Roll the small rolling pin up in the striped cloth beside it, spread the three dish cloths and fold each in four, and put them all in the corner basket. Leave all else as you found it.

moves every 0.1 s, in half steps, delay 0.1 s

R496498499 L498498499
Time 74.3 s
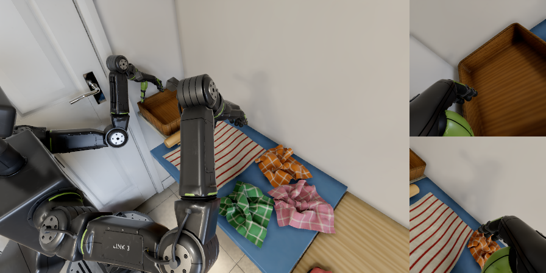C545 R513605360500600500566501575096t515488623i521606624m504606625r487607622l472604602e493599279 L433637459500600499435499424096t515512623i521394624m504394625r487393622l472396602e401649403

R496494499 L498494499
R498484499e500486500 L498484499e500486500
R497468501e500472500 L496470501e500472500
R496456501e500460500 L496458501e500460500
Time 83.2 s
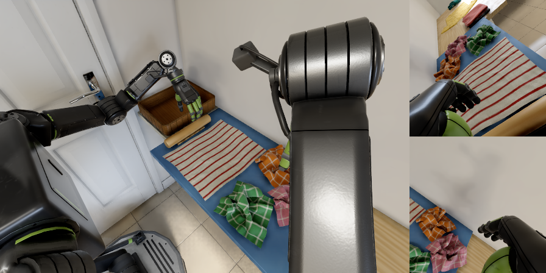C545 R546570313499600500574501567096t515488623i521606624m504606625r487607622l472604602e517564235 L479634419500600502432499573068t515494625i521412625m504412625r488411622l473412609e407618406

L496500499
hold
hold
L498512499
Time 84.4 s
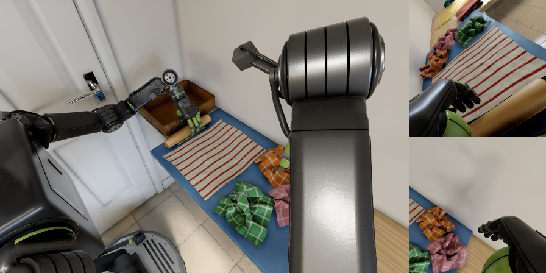C545 R546570313499600500574501567096t515488623i521606624m504606625r487607622l472604602e517564235 L477656418500600500433500574068t515494625i521412625m504412625r488411622l473412609e402627402

L496528499
L496514499
hold
hold
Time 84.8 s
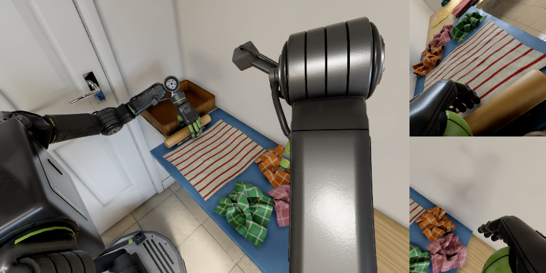C545 R546570313499600500574501567096t515488623i521606624m504606625r487607622l472604602e517563235 L477660418500600500433500574068t515494625i521412625m504412625r488411622l473412609e402628402

Lt500496500i500506500m500505500r500505500l499502500
Ll499502500
Li500506500m500505500r500505500l499501499
Lt500497500i500505500m500505500r500505500l499498499
Lt500497500i500505500m500505500r500505500l499497498
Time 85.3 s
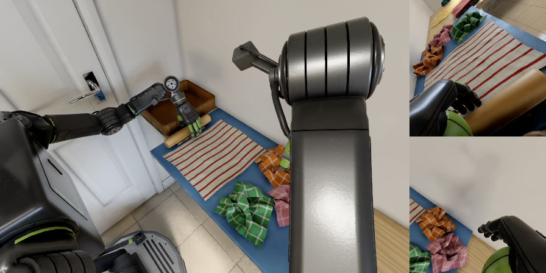C545 R546570313499600500574501567096t515488623i521606624m504606625r487607622l472604602e517563235 L477660418500600500433500574057t515490625i521419625m504418625r488417622l473417611e402628402

Lt500497500i500505500m500505500r500505500l499497498
L498498499t499496500i500505500m500505500r500505500l499492498
Lt499496500i500505500m500505500r500505500
Lt500496500i500505500m500505500r500505500
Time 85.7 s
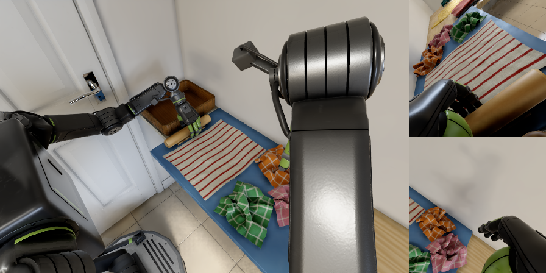C545 R546570313499600500574501567096t515488623i521606624m504606625r487607622l472604602e517563235 L477660418500600500433500574046t515486625i521425625m504424625r488424622l472412610e402628402

Lt500495500i500504500m500505500r500505500
Lt500495500i500504500m500505500r500505500
Lt500500499i500504500m500505500r500505500
Li500504500m500505500r500505500
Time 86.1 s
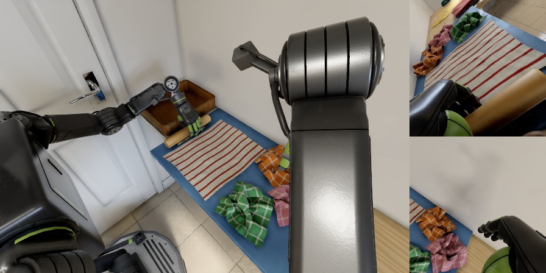C545 R546570313499600500574501567096t515488623i521606624m504606625r487607622l472604602e517563235 L477660418500600500433500574038t515483625i521430625m504430625r488430622l472410609e402628402

Li500502500m500505500r500505500
Lt500496500i500501500m500501500r500505500
Lt501488499i500503499m500501499r500501500
Lt501481497i500507498m500502498r500502499
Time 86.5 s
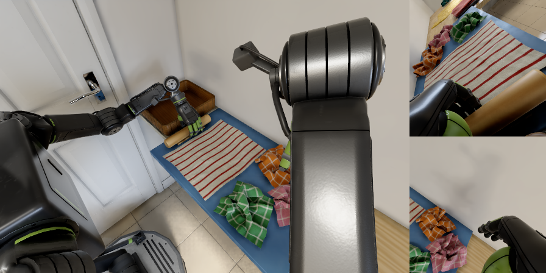C545 R546570313499600500574501567096t515488623i521606624m504606625r487607622l472604602e517563235 L477660418500600500433500574037t515485624i521432625m504433626r488433622l472410609e402628402

Lt501481497i500508498m500504498r500503499
Lt501482497i500509498m500505498
hold
hold
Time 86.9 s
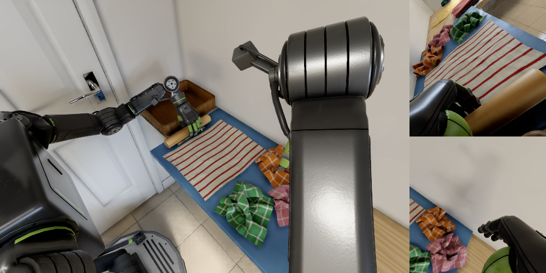C545 R546570313499600500574501567096t515488623i521606624m504606625r487607622l472604602e517563235 L477660418500600500433500574034t515482624i521433625m504432625r487432622l472410609e402628402

Lm500505499
L498494499
L498484499
L498472499
L501462498
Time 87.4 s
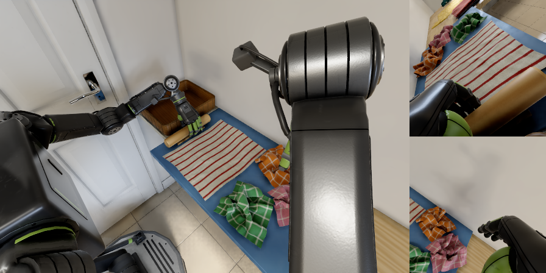C545 R546570313499600500574501567096t515488623i521606624m504606625r487607622l472604602e517563235 L477659418500600500433500574034t516482624i521433625m504433625r487432622l472410609e402628402

L504456493
L515462480
L526472471
L532482464
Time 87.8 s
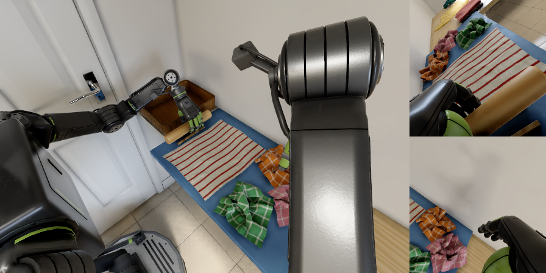C545 R546570313499600500574501567096t515488623i521606624m504606625r487607622l472604602e517563235 L480651415500600500433500574034t516482624i521433625m504433625r487433622l472410609e404626402

L532490464
L531496462
L531498464
L531498464t499483497r501504499e520494492
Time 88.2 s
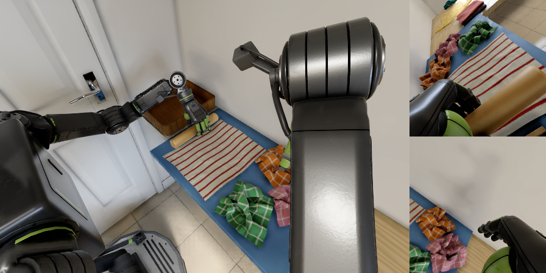C545 R546570313499600500574501567096t515488623i521606624m504606625r487607622l472604602e517563235 L487650407500600500433500574034t516482624i521433625m504433625r487433622l472410609e409625399

L533500462e516490497
L531500464e520492492
L531500464e524494485
L533500462
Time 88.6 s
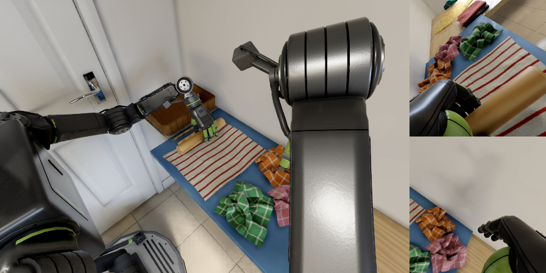C545 R546570313499600500574501567096t515488623i521606624m504606625r487607622l472604602e517564235 L496651398500600500433500574034t516482624i521433625m504433625r488433622l472410609e415624397

L531502464
L530510465
L525518468
L521522473
